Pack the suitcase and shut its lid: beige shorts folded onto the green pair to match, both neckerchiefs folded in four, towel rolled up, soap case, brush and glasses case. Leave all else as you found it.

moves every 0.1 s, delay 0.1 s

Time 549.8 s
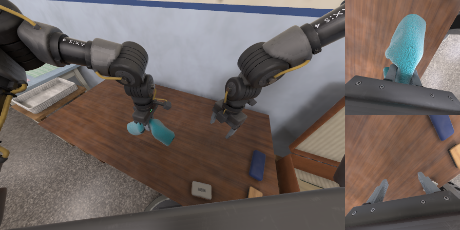C549 R552604322500600499552499415081e592488308 L474604325500600500468500405026e417514313 E494549

B458496586
B458496587
B457496587
L500499499 B458496585
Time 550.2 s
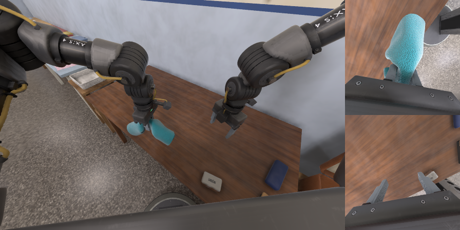C549 R552604321500600499552499415081e592488308 L474604325500600500468500405026e417514313 E494549

B457496586
B459496584
B460497581
B462497578
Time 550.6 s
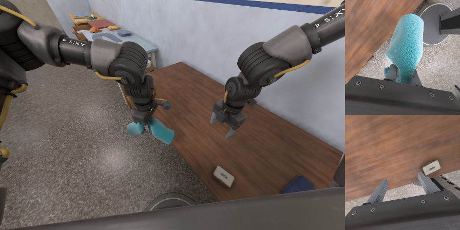C549 R552604322500600499552499415081e592488308 L473604325500600500468500405025e417514314 E494549

B463497576
B465497573
B466497568
B468498564
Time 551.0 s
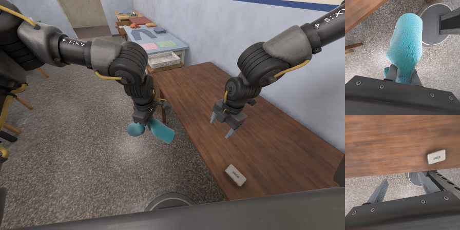C549 R552604322500600499552499415081e592488308 L473604325500600500468500405025e417514314 E494549

R501500499 B471498558
L502500500 B474498554
B477498548
B480498542
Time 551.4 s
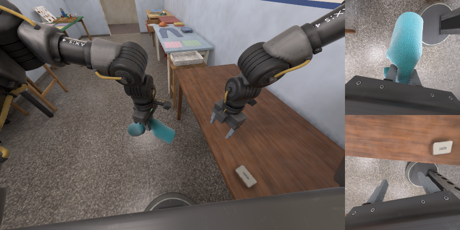C549 R552604321500600499552500415081e592488309 L474604325500600500468500405025e417514314 E494549

B483499534
B486499529
B489499522
R501500500 B493499517
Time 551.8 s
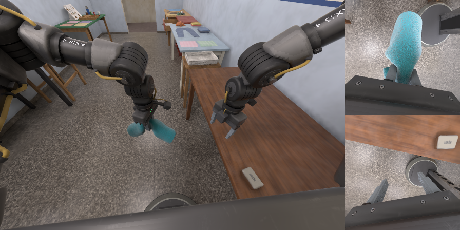C549 R552604321500600499552500415081e593488308 L474604325500600500468500405025e418514314 E494549

R501500500 L501500501 B497499509
hold
hold
hold
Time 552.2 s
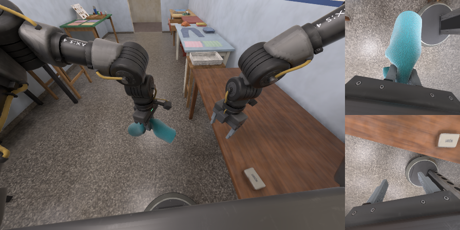C549 R552604321500600499552500415081e593488308 L474604325500600500468500405025e418514314 E494549

hold
hold
R500500500
hold
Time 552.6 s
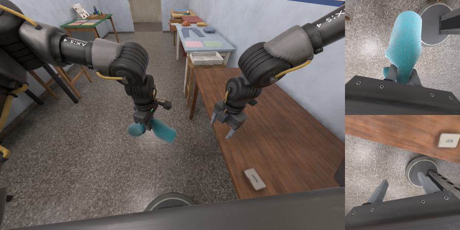C549 R552604321500600499552500415081e593488308 L474604325500600500468500405025e418514314 E494549

hold
hold
B500500500
hold
B498500500
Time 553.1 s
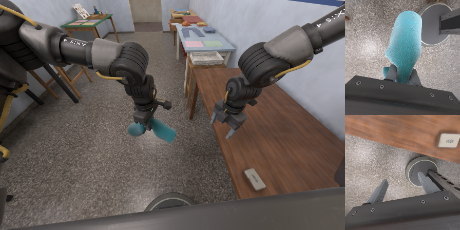C549 R552604321500600499552500415081e593488308 L474604325500600500468500405025e418514314 E494549

B495500499
B493500498
hold
hold
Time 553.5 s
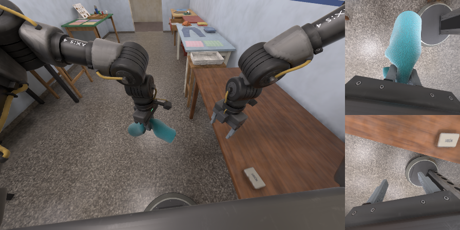C549 R552604321500600499552500415081e593488309 L474604325500600500468500405025e418514314 E494549

B499500499
B498500501
B496500501
B495500500
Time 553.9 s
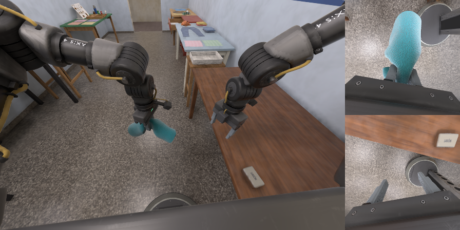C549 R552604321500600499552499415081e593488308 L474605325500600500468500405025e418514313 E494549

B494500499
B494500498
B493500498
B493500498
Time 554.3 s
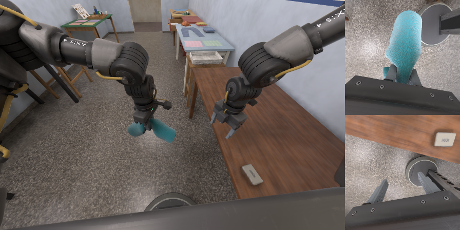C549 R552604321500600499552500415081e593488309 L474604325500600500468500405025e417514314 E494549

B492500498
B491500498
B490500498
B490500498
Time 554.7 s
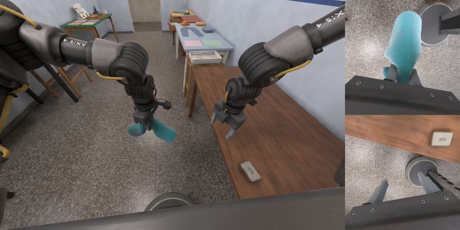C549 R552604321500600499552500415081e593488309 L474604325500600500468500405025e418514314 E494549

B489500498
B489500498
B489500498
B489500498
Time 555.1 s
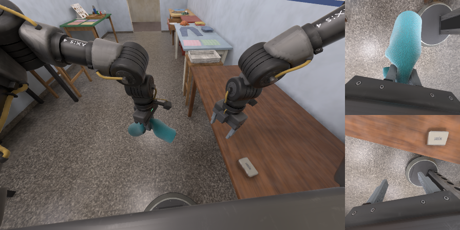C549 R552604321500600499552500415081e593488309 L474604325500600500468500405025e417514314 E494549

B489500499
B489500499
B489500499
B489500498
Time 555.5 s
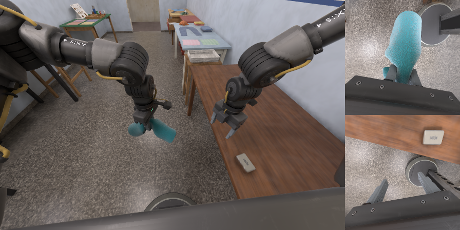C549 R552604321500600499552500415081e593488309 L474604325500600500468500405025e417514314 E494549

B489500498
B489500499
B490500499
B491500499
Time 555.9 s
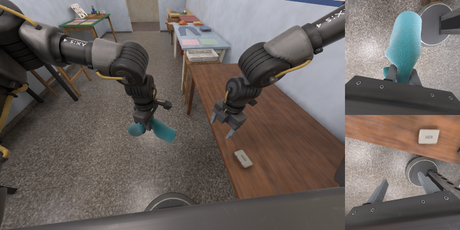C549 R552604321500600499552500415081e593488309 L474604325500600500468500405025e417514314 E494549

B491500499
B492500500
B493500500
B494500500
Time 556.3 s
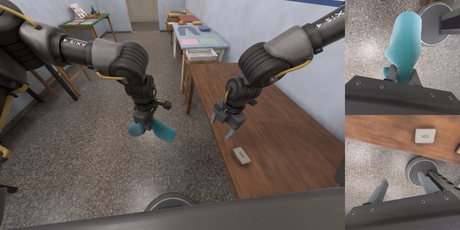C549 R552604321500600499552500415081e593488309 L474604325500600500468500405025e417514314 E494549

B494500500
B495500500
B496500500
B497500500
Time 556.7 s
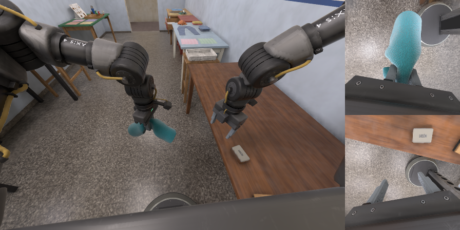C549 R552604321500600499552500415081e593488308 L474604325500600500468500405025e418514314 E494549

B498500500
hold
hold
hold
hold
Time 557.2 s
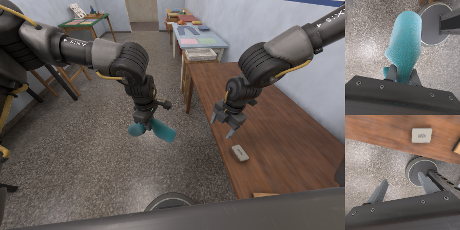C549 R552604321500600499552500415081e593488308 L474604325500600500468500405025e418514314 E494549

hold
hold
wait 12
B500500498
B500500494
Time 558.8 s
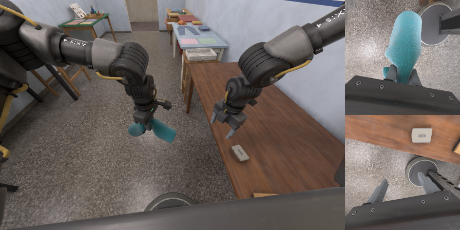C549 R552604321500600499552500415081e593488308 L474604325500600500468500405025e418514314 E494549

B500500490
B500500490
hold
hold
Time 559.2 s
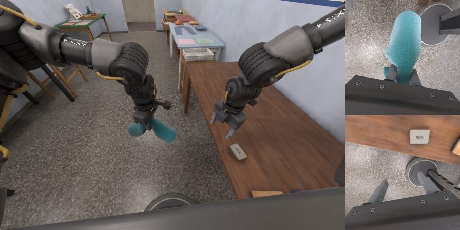C549 R552604321500600499552500415081e592488308 L474604325500600500468500405025e417514313 E494549

hold
hold
hold
hold
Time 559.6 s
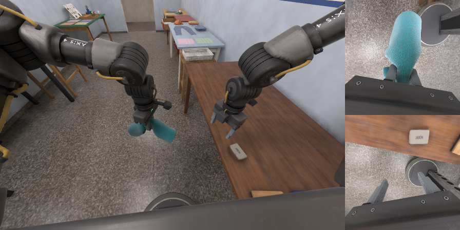C549 R552604321500600499552500415081e593488308 L474604325500600500468500405025e418514314 E494549

hold
hold
hold
hold
hold
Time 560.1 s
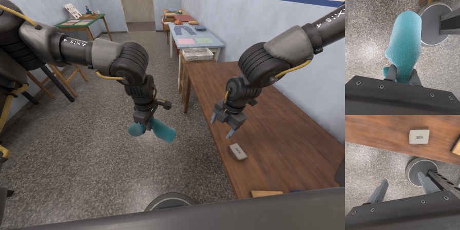C549 R552604321500600499552500415081e593488308 L474604325500600500468500405025e418514314 E494549

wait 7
B501500500
B510500500
B525500500
B540500501
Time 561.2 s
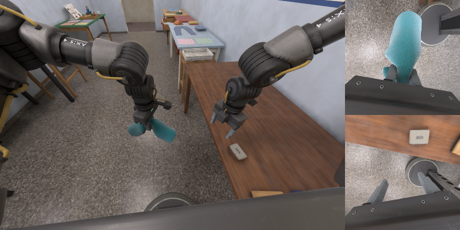C549 R552604322500600500552500415081e593488309 L474604325500600500468500405025e418514315 E494549

B548500502
B549500502
B539500502
B524500502
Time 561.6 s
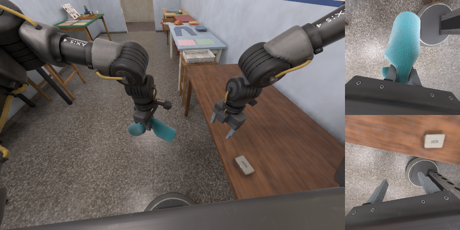C549 R552604321500600499552499415081e593488307 L474605325500600500468500405025e418514312 E494549

B508500497
B500500483
B498500465
R502500499 B499500449
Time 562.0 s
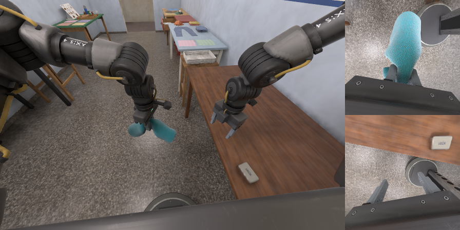C549 R552604321500600499552499415081e593488308 L474604325500600500468500405025e418514314 E494549

R503502503 L503501503 B500500438
B501500430
L502499499500501500500 B500500429
R501499497 B500500435
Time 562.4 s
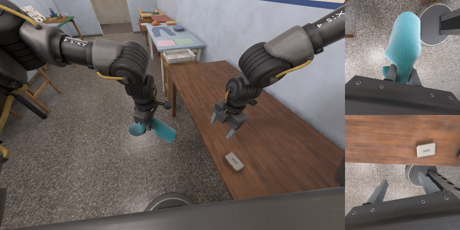C549 R552604321500600499552499415081e593488307 L474605325500600500468500405025e418514313 E494549

B499500444
R499500500 L498500500 B500500458
B500500473
R497499501
